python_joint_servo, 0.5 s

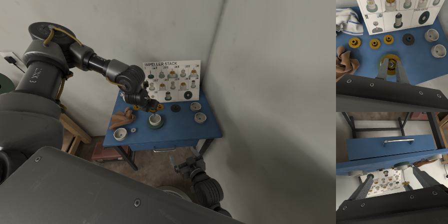R joints -24 -1 -32 130 -5 -49 -13, 346 19 870, 67 57 -47, -65 76 0, 110. L joints 105 37 -120 128 -63 -36 -7, 525 246 966, 54 -3 -84, -5 -100 0, 21. Torso joints 763. Base. Head 18 50. Camera 123 24 1455, 61 20 -77, 31 -95 0
right.servo_j([-0.424, -0.011, -0.560, 2.275, -0.087, -0.860, -0.221])
right.gripper.move(0.110)
left.servo_j([1.828, 0.647, -2.099, 2.240, -1.092, -0.634, -0.116])
left.gripper.move(0.021)
torso.move(0.763)
base.move(0.000, 0.000, 0.000)
head.move(0.313, 0.874)

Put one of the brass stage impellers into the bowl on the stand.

left.servo_j([1.789, 0.648, -2.102, 2.222, -1.071, -0.665, -0.144])
left.gripper.move(0.015)
